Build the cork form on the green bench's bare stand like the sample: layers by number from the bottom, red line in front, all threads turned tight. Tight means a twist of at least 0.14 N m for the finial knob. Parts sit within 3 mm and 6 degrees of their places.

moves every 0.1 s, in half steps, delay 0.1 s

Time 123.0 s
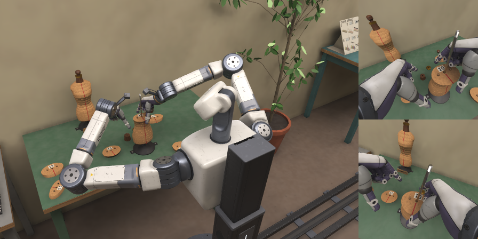C536 R457716563465591477449502586065t515492624i515602625m506544574r490540565l478539560e566650572 L436716552540589520546500411065t515508624i515401626m506456574r490460566l478461559e407708447

R547454527500498500500e561484506
R568460538500494500500e582494514
R569474535500486500500e586510521
R553488522500474500500e571524525
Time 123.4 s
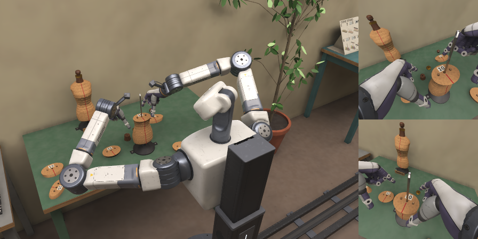C536 R467707569465591477447501585065t515492624i515602625m506544574r490540566l478539560e581649575 L436716552540589521546500411065t515508624i515401626m506456574r490460566l478461559e407708447

R533496507500464500500e553532525
R524500499500462500500
R523500497500462500500
R523500497500462500500
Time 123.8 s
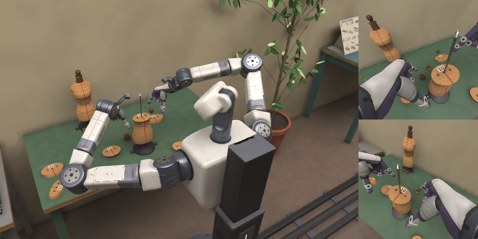C536 R475706570472591468426501567065t515492624i515602625m506544574r490540566l478539560e590656579 L436716552540589520546500411065t515508624i515401626m506456574r490460566l478461559e407708447

R523502497500460500500
R520504497500460500500
R520506497500460500500
R522510495500462500500
